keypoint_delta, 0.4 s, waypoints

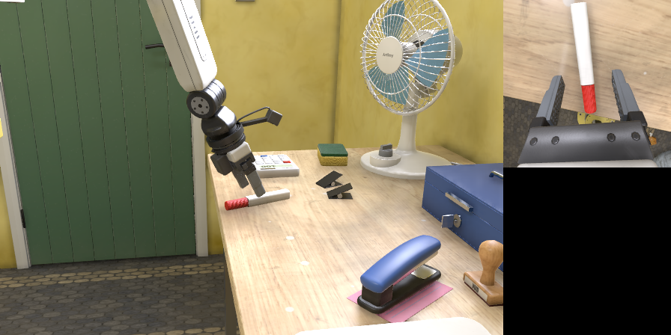R -2 310 859, 40 90 16, 48 -5 -88, 54. Camera 352, 0 30 95, 100 0 0

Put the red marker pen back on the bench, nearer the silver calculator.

R470428478492502512505500488
